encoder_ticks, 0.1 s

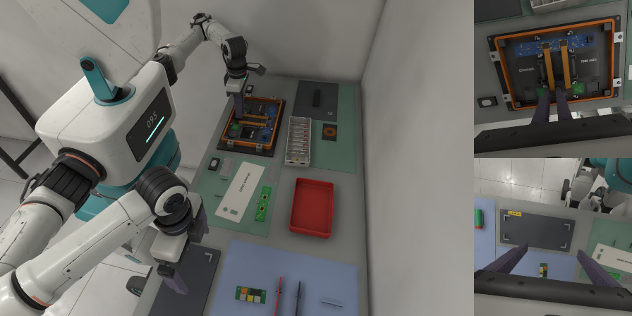R joints 133 63 -111 124 -65 94 -123, 343 -262 906, 1 1 -100, -3 100 1, 128. L joints 93 88 -80 139 -80 98 53, 279 330 828, 0 0 -100, 3 -100 0, 15. Torso joints 210. Base. Camera 545 -468 1519, -23 62 -75, 96 28 -6
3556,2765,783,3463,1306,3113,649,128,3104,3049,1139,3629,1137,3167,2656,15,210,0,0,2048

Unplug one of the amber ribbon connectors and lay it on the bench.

3556,2765,783,3464,1306,3113,649,128,3113,3045,1151,3626,1153,3181,2658,0,210,0,0,2048
